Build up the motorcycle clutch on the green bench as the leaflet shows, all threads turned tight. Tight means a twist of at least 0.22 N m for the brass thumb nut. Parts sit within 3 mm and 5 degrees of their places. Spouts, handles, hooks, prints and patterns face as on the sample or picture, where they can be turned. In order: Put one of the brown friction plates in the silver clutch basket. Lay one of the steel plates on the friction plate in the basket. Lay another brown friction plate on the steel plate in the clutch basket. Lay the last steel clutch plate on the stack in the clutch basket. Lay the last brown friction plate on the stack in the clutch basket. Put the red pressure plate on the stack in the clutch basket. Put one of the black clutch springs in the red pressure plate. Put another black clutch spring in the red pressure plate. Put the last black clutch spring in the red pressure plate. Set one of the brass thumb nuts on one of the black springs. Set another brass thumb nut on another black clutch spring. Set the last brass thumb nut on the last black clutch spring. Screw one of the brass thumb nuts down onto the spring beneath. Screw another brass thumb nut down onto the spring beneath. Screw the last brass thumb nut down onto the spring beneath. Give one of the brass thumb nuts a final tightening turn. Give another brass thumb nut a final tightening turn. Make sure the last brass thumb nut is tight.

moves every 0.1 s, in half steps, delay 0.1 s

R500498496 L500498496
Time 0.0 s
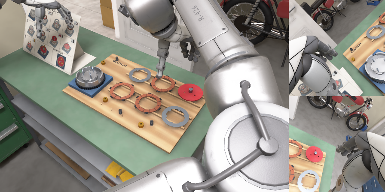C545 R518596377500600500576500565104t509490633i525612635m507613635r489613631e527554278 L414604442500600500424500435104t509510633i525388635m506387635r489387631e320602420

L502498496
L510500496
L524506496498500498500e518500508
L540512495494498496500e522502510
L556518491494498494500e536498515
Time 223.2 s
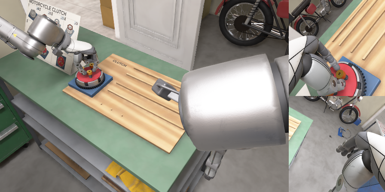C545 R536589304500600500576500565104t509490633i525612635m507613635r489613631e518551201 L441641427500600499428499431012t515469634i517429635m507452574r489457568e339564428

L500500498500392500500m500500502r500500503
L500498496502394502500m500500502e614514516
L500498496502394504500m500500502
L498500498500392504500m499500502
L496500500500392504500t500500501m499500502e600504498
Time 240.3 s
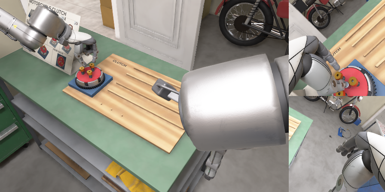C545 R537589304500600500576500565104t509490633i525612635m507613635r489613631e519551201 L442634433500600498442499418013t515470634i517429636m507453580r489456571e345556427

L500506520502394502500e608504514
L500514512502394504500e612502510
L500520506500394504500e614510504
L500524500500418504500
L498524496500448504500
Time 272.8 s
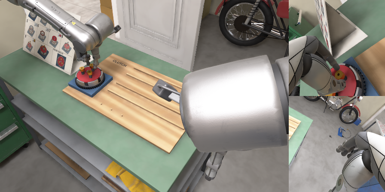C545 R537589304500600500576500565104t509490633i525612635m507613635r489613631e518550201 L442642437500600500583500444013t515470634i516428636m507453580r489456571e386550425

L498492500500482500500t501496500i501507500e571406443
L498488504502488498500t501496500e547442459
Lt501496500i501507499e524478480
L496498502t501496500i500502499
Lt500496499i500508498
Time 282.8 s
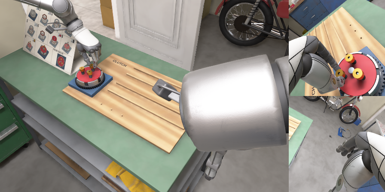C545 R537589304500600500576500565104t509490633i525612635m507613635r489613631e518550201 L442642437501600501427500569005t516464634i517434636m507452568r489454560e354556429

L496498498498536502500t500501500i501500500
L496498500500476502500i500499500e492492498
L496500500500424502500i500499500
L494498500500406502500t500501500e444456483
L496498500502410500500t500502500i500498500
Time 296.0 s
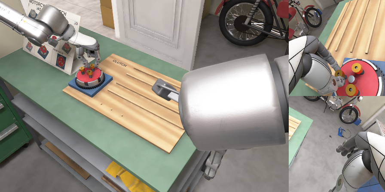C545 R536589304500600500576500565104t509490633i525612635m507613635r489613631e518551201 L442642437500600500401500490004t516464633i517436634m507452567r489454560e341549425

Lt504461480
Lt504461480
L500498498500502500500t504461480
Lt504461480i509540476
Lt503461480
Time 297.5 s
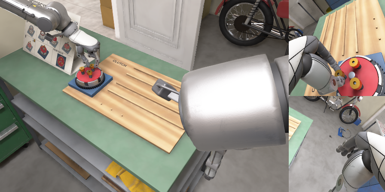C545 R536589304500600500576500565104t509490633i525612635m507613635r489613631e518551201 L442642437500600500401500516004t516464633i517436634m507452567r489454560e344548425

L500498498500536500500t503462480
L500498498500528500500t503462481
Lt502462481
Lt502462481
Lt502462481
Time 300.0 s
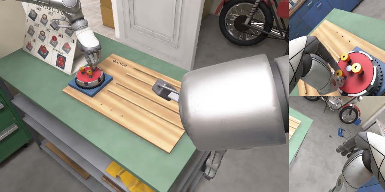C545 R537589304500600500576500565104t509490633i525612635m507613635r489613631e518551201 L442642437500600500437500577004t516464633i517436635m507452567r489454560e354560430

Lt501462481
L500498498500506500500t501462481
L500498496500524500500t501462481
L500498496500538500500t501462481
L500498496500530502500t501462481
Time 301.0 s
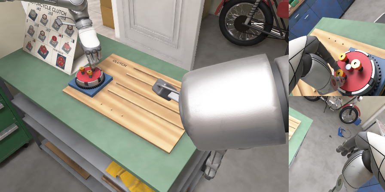C545 R537589304500600500576500565104t509490633i525612635m507613635r489613631e518551201 L443642437500600500452500588004t516464633i517436634m507452567r489454560e358562430

L496498496500506500500t500501500i500499500
hold
L496498496500498500500i500499500
L496500496500496500500t500500499
L498500498500490500500t500501500i500498500
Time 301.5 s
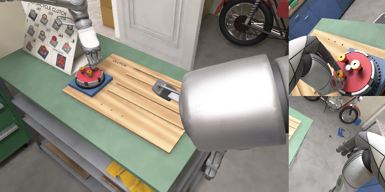C545 R536589304500600500576500565104t509490633i525612635m507613635r489613631e518551201 L442642437501600500452500588009t516467633i517434635m507452567r489454560e358562430

L500498500500462502500t500501499i500497499
L498498500500430502500i500497500e454472491
L496498500502414500500t500501499i500499500
L496498500502412498500i500501500
L498496498502424498500t500501501i499500500m500501506r500502505e466458483
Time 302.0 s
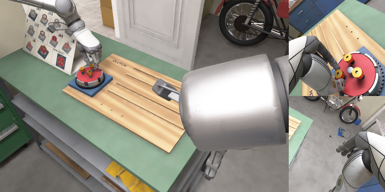C545 R536589304500600500576500565104t509490633i525612635m507613635r489613631e518550201 L442643437499600500411499546011t516469632i517431635m507452567r489454560e346555428

L498496498502440498500i500499501m500501505
L500498500502446498500t500501502i500498501m500501508r500500507
L498498500500448498500r500501506
L498498496500452498500r500501505e476508498
L498498494500452498500m499500502r500502504e466544505
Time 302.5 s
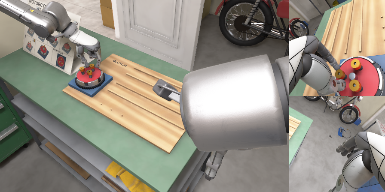C545 R537589304500600500576500565104t509490633i525612635m507613635r489613631e519551201 L442642437499600500400499496013t515470634i517429636m507453576r489456569e341548425

L498500498502452498500t500498500i499501500m499500504
L498498502502464496500t501495500i500505500
L500498500500482496500t501494500
L500498498500496498500t501495500i501506500
L498498498500504500500t500500499i500506500
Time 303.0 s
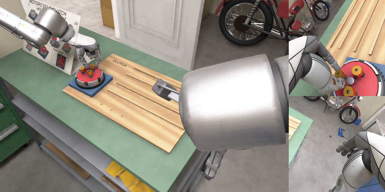C545 R537589304500600500576500565104t509490633i525612635m507613635r489613631e518550201 L442642437500600500404500471007t516467635i517434636m506453580r489457571e337555426

L498498498500506500500t500498500i500502500
L500498500500506500500t501485496i502515495m500500499r500499499
L498498500500514500500t504468487i506530485m500500497r500500497
L498498498500522500500t506454476i509541475
L498498498500518500500t506456476i509541475m500500497r500500497
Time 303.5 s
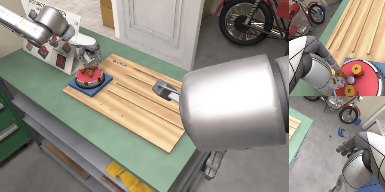C545 R537589304500600500576500565104t509490633i525612635m507613635r489613631e518550201 L442642437500600500402500482004t516464634i517436635m506453578r489457569e338554425

Lt506456477m500500497r500500497
Lt505457477i509542475m500500497r500500497
Lt505458477i509543474m500500497r500500497
L500498498500502500500t505458477m500500497r500499497
L500498498500518500500t505458477m500500497r500499497
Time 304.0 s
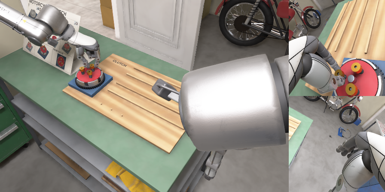C545 R536589304500600500576500565104t509490633i525612635m507613635r489613631e518550201 L442642437500600500401500485003t516463634i517435636m507452574r489456564e338553425

L500498498500536500500t505458478m500500497r500499497
L502498498500532500500t505458478m500500497
Lt505459478m500500497r500499498
Lt505458478m500500497r500498499
Lt505458478m500499498
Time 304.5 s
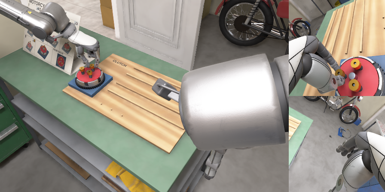C545 R536589304500600500576500565104t509490633i525612635m507613635r489613631e518550201 L442642437500600500400500503003t516463634i517435635m507452569r489455561e341549425

Lt504464482i508538479
Lt501484495i503517494r500501500
Lt500501500i500499500m500501501
hold
Li500499500
Lt500499500i500499500
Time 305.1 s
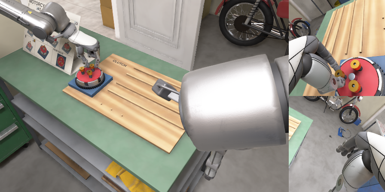C545 R536589304500600500576500565104t509490633i525612635m507613635r489613631e518550201 L442642437500600500400500503007t516466634i517433636m507452569r489455561e341549425

Lt500500499i500498500
Lt499504499i499495500m500500502r500501502
Lt499505499m500500505r500501506
Lr500502507
Lt500501501m500502505r500501506
L498486498500494500500i500501500m500502505r500500505
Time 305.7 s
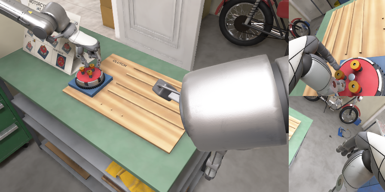C545 R537589304500600500576500565104t509490633i525612635m507613635r489613631e518550201 L443642437500600500400500503015t515472634i516428636m507453573r489457567e342549425

L498472498500484500500
L492468496500466500500t500499500
L486472492500450500500m500499502r500500501
L478480488500442500500
L470492485500438498500
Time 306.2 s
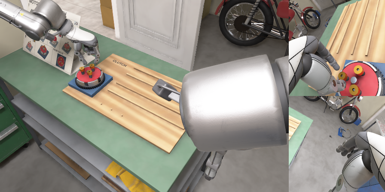C545 R536589304500600500576500565104t509490633i525612635m507613635r489613631e518550201 L441636436499600500403499475013t515470634i516428636m507455578r489456571e334551423

L468498483502438498500m500499501
L468502483500438500500m500499501
L476512488500438500500m500499501e518508508
L486524490500440500500e538512517
L494528494500456500500e542514517
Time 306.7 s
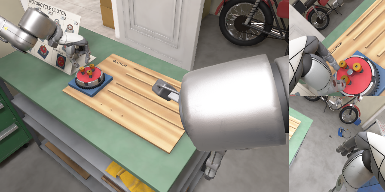C545 R536589304500600500576500565104t509490633i525612635m507613635r489613631e519550201 L433637432500600500433500426013t515470634i516428636m507453580r489456571e334555424

L498528498500476500500
L498518498500490502500
L498506498
hold
L500498500500500500500
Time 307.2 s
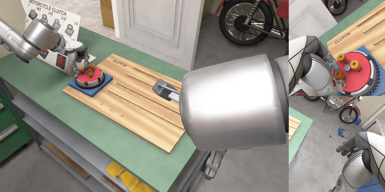C545 R536589304500600500576500565104t509490633i525612635m507613635r489613631e518550201 L433642432500600500447500415013t515470634i516428636m507453580r489456571e338557426

L500498500
hold
L498498498500502500500
L498498500500510500500
L498500500500512500500t500497500i500505500
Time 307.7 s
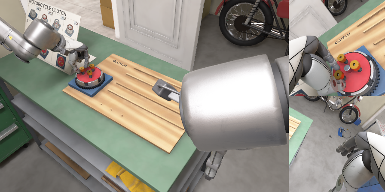C545 R537589304500600500576500565104t509490633i525612635m507613635r489613631e518550201 L433642432500600500445500416013t515470634i516428636m507453580r489456571e337556426

Lt501495500i501507500
L498498500500500500500i501507500
L498498500500500500500t501495500i501507500
L500498498500502500500t501496499i501506498
L498498498500504498500t502478492i504522491m500500498r500500498
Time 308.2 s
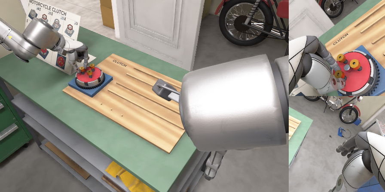C545 R537589304500600500576500565104t509490633i525612635m507613635r489613631e518550201 L433642432500600500442500419007t516467635i517435637m507453580r489456571e336556426

L498498498500510498500t504463483i507536480m500500496r500500497
L498498498500520500500t506456477i509542474r500500497
L500498498500522500500t506458478m500500497r500500497
Lt506457477i509542474m500500497r500500497
L498496500500504500500t506457478m500500497r500500497
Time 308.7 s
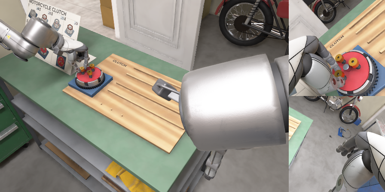C545 R536589304500600500576500565104t509490633i525612635m507613635r489613631e518550201 L433642432500600500432500427004t516464634i517437635m507453576r489456567e333556425

Lt505458478m500500497r500499497
L500498500t505458477m500500497r500499497
L500498500500506500500t505458477m500500497r500499497
L500498500500526500500t505457477m500500497r500499497
L500498500500534500500t505458478m500500497
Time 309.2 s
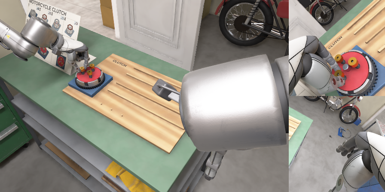C545 R536589304500600500576500565104t509490633i525612635m507613635r489613631e519550201 L433642432500600500428500431004t516464634i517436635m507453571r489455562e332556424

L498496500500522500500t505458478m500499498r500499498
Lt505458477m500499498r500499499
L500498500t505458477
Lt505458478
Lt505458478
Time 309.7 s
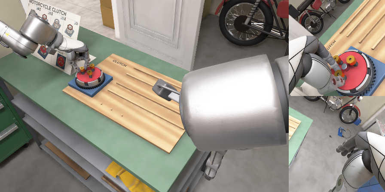C545 R537589304500600500576500565104t509490633i525612635m507613635r489613631e519550201 L433642432500600500419500441004t516464634i517436635m507452568r489454560e330556424

Lt505458478
Lt505458478
L500498500500508500500t505458478
L500498500500526500500t505458478
L500496500500534498500t505458478
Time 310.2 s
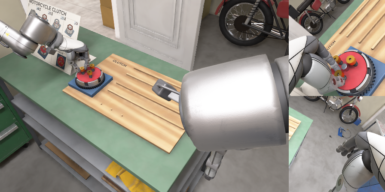C545 R536589304500600500576500565104t509490633i525612635m507613635r489613631e519550201 L433642432500600500416500445004t516464634i517437635m507452568r489454560e330556423

L500496500500522498500t505458478
Lt505458478
Lt505458478
Lt505458478
L500498500500508500500t505458478
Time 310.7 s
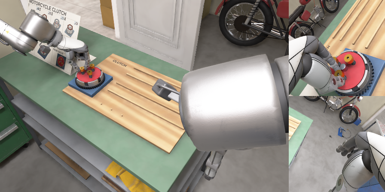C545 R536589304500600500576500565104t509490633i525612635m507613635r489613631e519550201 L433642432501600500410500457004t516464634i517436635m507452568r489454560e328555423

L500498500500528500500t505458478
L500498498500536500500t505458478e508482498
L500498500500522500500t505458478
Lt505458478
Lt505458478
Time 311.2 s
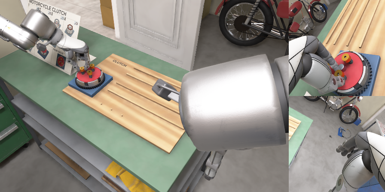C545 R536589304500600500576500565104t509490633i525612635m507613635r489613631e519550201 L433642432500600500403500474004t516464634i517436635m507452568r489454560e329553422

Lt505458478
L500498498502508500500t505458478
L500498498500526502500t505458478
L500498500500534502500t505458477
L500496498500522500500t505458478
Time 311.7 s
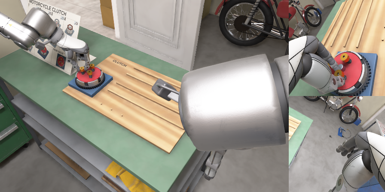C545 R537589304500600500576500565104t509490633i525612635m507613635r489613631e519550201 L433642432500600500401500489004t516464634i517436635m507452568r489454560e331550422

Lt505458478
L500498500t505458478
Lt505458478
L500498500500508500500t505458478
L500498500500526500500t505458478e520486502
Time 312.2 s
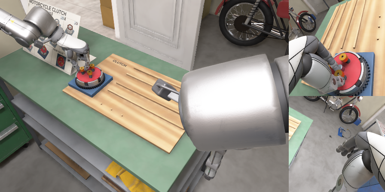C545 R536589304500600500576500565104t509490633i525612635m507613635r489613631e519550201 L433642432500600500400500494004t516464634i517436635m507452568r489454560e331549422

L500498498502534500500t505458478
L500498498502522500500t505458478
L500496498500508500500t505458478
Lt505458478
Lt505458478
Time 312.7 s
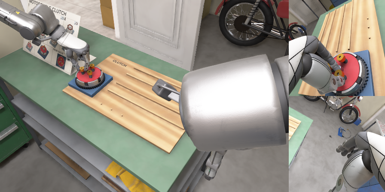C545 R536589304500600500576500565104t509490633i525612635m507613635r489613631e519550201 L433642432501600500400501510004t516464634i517436635m507452568r489454560e334547422

L500498500500510502500t505458478
L500498500500528502500t505458478
L502498498500536500500t505459478
L502498494500524500500t505459478
Lt505459478
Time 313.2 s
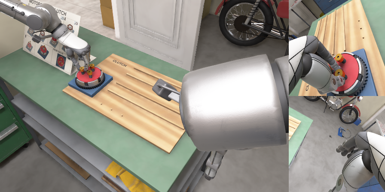C545 R537589304500600500576500565104t509490633i525612635m507613635r489613631e519550201 L433642433500600500404500527004t516463634i517436635m507452568r489454560e336548423

Lt505459478
Lt505459479
Lt502474489i505529487
L500496496500504500500t500495499i501505499
L500496494500506500500t500501500i500499500
L500498496500502500500
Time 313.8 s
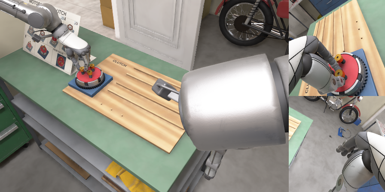C545 R536589304500600500576500565104t509490633i525612635m507613635r489613631e518550201 L433642432500600500404500529007t516466634i517434636m507452568r489454560e336548423

L500498498500498500500t500499499i499499499
L500498498500496500500t500499499
L498498498500488500500t500502499i500496500
L498500500500472500500t500504500i500495500m500500502r500502504e504480494
L498498500500458500500m500501508r500503507e498488494
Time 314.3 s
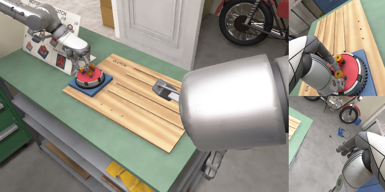C545 R536589304500600500576500565104t509490633i525612635m507613635r489613631e519550201 L433642432500600500402500518011t515469633i517432635m507452568r489454561e336546422

L498500498500452500500t500502501m500501506r500502508e476518498
L498500496500446500500m500503506r500501506e462550503
L496500498500440500500t500499500m499502504r500500504
L496500500502432498500t500499500i499500500m499501504r500500503
L498500500502424498500i499499500m499498504
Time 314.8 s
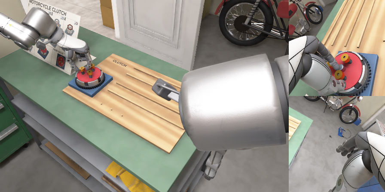C545 R536589304500600500576500565104t509490633i525612635m507613635r489613631e518550201 L433642432499600500406499467013t515470634i517429635m507455577r489457570e329554423

L500500500502440498500t501496500i500503500m500498503
L500500500500468498500t501495500i500504500
hold
L498498498500502500500t500501500i500504500
L498498498502506500500i500504500
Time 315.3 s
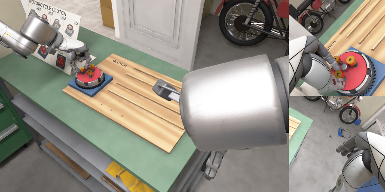C545 R536589304500600500576500565104t509490633i525612635m507613635r489613631e519550201 L433642432500600500419500442008t516467634i517433635m507453580r489456571e330557424

L498498500502506500500i501504500
L498498500500512500500t500499500i500501500
L498498498500522500500t502482495i503517494m500500498r500500499
L498498498500520500500t504466486i506531484m500500496r500500497
Lt506457478i509541475
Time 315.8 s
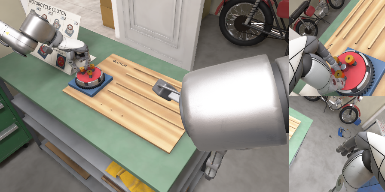C545 R536589304500600500576500565104t509490633i525612635m507613635r489613631e518550201 L433642432500600500412500453005t516465634i517436635m507453578r489456570e328556423

Lt505459479m500500497r500500497
Lt505459478i509540476m500500497r500500497
Lt505459479m500500497r500500497
L500498498500514500500t505459479m500500497r500500497
L500498498500534500500t505459479m500500497r500499497
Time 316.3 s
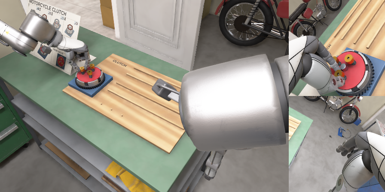C545 R536589304500600500576500565104t509490633i525612635m507613635r489613631e518550201 L433642432500600500410500457004t516464634i517436635m507453574r489456565e328556423

L500498500500532500500t505459479m500500497r500499497e504484498
L500498500500516500500t505459479m500500497r500499497
Lt505459479m500500497
Lt505459479m500499497r500499498
Lt505459479
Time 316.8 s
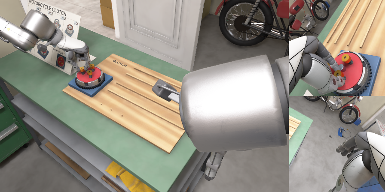C545 R536589304500600500576500565104t509490633i525612635m507613635r489613631e519550201 L433642432500600500404500471004t516464634i517436635m507452569r489455561e328554422

L498498502500514500500t505459479r500498499
L498498502500534500500t505459479
L500498502500532500500t505459479
L500498500500516500500t505460479
Lt505459479
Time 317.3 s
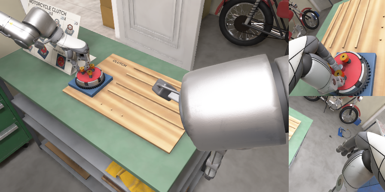C545 R536589304500600500576500565104t509490633i525612635m507613635r489613631e519550201 L433642432500600500401500488004t516464633i517436635m507451568r489453560e329552422

Lt505460479
Lt504461480i508539477
Lt502480493i504520492
Lt500501500i500500501
Li500499500
hold
Lt500500499i500499499
hold
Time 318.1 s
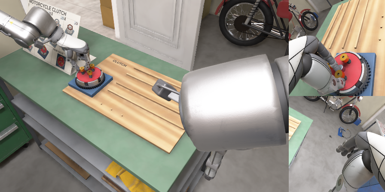C545 R537589304500600500576500565104t509490633i525612635m507613635r489613631e519550201 L433642432500600500401500489008t516467634i517434635m507451568r489453560e330551422

Lt499504500i499495500m500500501r500501501
Lt499505500i499493500m500502504r500502505
L500490498500496500500t499504501i499493501m500503505r500503507
L500476498500490500500t500501501i499494501m500500506r500503507
L502468496500478500500i500499500m500500504r500501506
